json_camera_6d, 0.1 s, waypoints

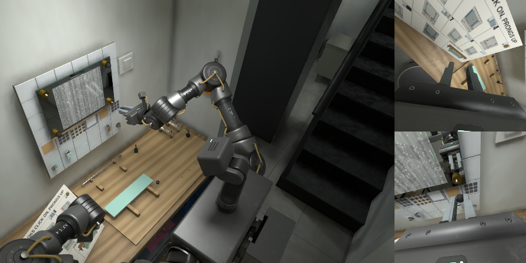R -322 -94 1271, -79 -20 57, 58 -52 62, 17. L -418 356 1069, -39 39 83, -9 -92 39, 30. Base. Camera 1315, 12 -70 -70
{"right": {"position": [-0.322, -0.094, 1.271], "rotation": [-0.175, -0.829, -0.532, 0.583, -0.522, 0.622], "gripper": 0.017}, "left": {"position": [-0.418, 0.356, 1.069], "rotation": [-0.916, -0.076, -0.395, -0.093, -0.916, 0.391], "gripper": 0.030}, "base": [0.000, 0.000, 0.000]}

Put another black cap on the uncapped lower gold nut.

{"right": {"position": [-0.326, -0.101, 1.266], "rotation": [-0.141, -0.823, -0.550, 0.582, -0.518, 0.627], "gripper": 0.009}, "left": {"position": [-0.418, 0.355, 1.069], "rotation": [-0.916, -0.076, -0.395, -0.093, -0.916, 0.391], "gripper": 0.030}, "base": [0.000, 0.000, 0.000]}
